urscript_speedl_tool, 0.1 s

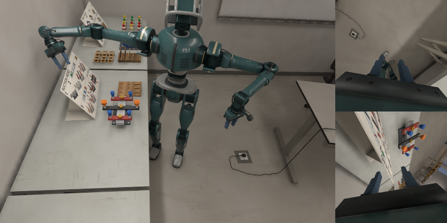R -582 813 1137, 49 74 -46, 86 -49 12, 55. L 427 928 808, 0 100 -1, -87 -1 -49, 40. Base. Camera 1970, 5 72 69, 100 -7 0

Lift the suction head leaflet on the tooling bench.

speedl(in_tool([-0.038, 0.066, -0.006, 0.00, 0.00, 0.00]), a=5) # right
rq_move(127) # right
speedl(in_tool([0.000, 0.000, 0.000, 0.00, 0.00, 0.00]), a=5) # left
rq_move(161) # left
set_base([0.000, 0.000, 0.00])
